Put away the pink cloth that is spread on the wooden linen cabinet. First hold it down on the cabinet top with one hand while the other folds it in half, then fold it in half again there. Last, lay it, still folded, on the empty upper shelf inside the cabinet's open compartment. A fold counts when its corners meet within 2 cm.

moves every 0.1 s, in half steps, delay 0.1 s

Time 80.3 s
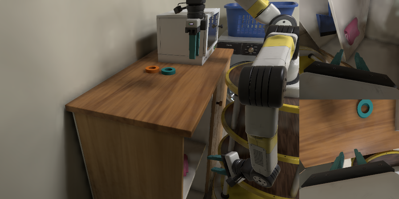C526 R540567481500600500543500590040e582488557 L556678443456551574474414543044e565559382

hold
hold
hold
hold
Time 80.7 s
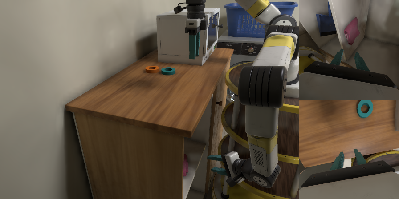C526 R540567481500600500543500590040e582488557 L556678443456550574474414543044e565559382

hold
hold
hold
hold
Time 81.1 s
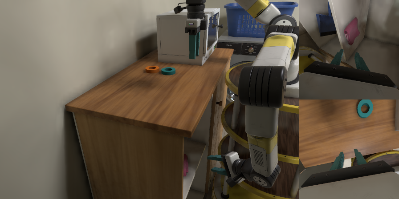C526 R540567481500600500543500590040e582488557 L556678443456550574474414543044e565559382

done
